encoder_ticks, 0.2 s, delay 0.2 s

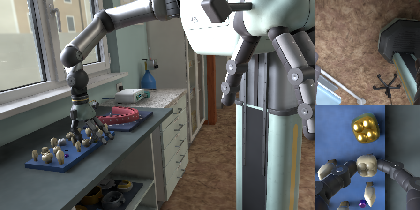R joints 82 57 -112 103 -63 -10 0, 462 -331 44, 0 0 -100, -69 72 -1, 23, tips 0 -22 145, 23 99 132, 0 19 146, -23 98 133. L joints 2 129 -10 131 -58 25 -136, 353 434 312, 0 0 -100, 0 -100 0, 126, tips 0 76 145, 23 -74 147, 0 -74 147, -23 -74 147. Torso joints 788. Base. Camera 613 668 403, -41 -88 -24, -90 43 -7
2985,2692,779,3215,1327,1929,2053,23,0,-22,145,23,99,132,0,19,146,-23,98,133,2070,3518,1938,3534,1392,2329,497,126,0,76,145,23,-74,147,0,-74,147,-23,-74,147,788,0,0,2048

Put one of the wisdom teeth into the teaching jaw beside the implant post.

3002,2702,788,3233,1305,1936,2062,8,0,-14,142,23,88,140,0,7,142,-23,90,139,2071,3518,1937,3534,1391,2328,497,126,0,76,145,23,-74,147,0,-74,147,-23,-74,147,788,0,0,2048
